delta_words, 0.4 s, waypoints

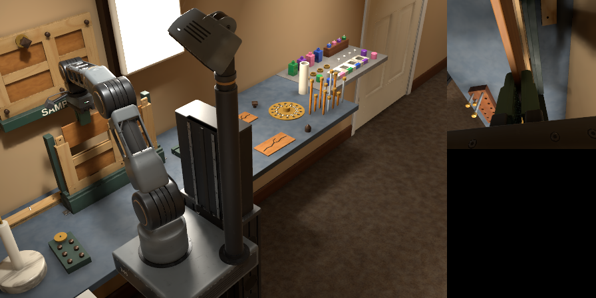R -521 821 1436, -1 100 -1, -71 0 71, 5. Base. Camera 1964, -3 56 83, 100 5 0

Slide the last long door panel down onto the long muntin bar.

R down 41 near 1 tipaway 1 close 5 B500500500
